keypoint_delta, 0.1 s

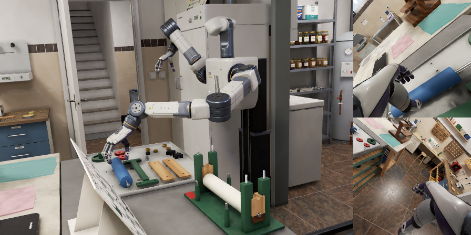R -82 121 2204, 0 100 0, -93 0 -36, 96, tips 15 -12 123, 21 106 124, 4 106 125, -13 107 122, -28 104 102. L -269 414 1236, 0 100 0, 94 0 35, 56, tips 15 -11 124, 21 -82 126, 4 -83 125, -13 -83 121, -27 -85 109. Base. Camera 501, -1 20 98, 100 6 0

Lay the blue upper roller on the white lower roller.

R500500500 L500503500497500498505500501i500500500m500500500r500500500l500500500 B500500500
